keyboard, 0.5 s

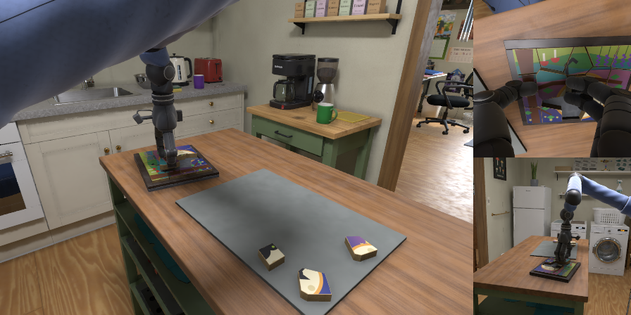R -206 353 803, -1 100 3, -36 -3 93, 45, tips 0 -35 159, 15 32 160, -15 32 160. Base. Camera 403, 0 39 92, 100 0 0

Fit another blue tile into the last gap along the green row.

> d2 f7 w1 x15
